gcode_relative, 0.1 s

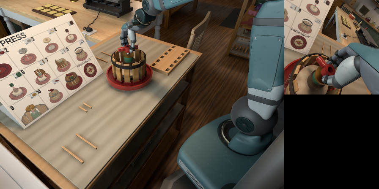R 578 111 171, 1 10 -99, 100 4 1, 23, tips 14 27 124, 23 66 125, 6 65 125. Base. Camera -62 453 572, 61 -40 -68, -54 -84 0

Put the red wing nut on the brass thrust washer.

G91 G1 X0.0 Y0.0 Z0.0 A0.0 B0.0 C0.0 S33.1
M100 (thumb) -0.1 -5.2 0.1
M100 (index) 0.1 4.9 0.1
M100 (middle) 0.0 5.4 0.3
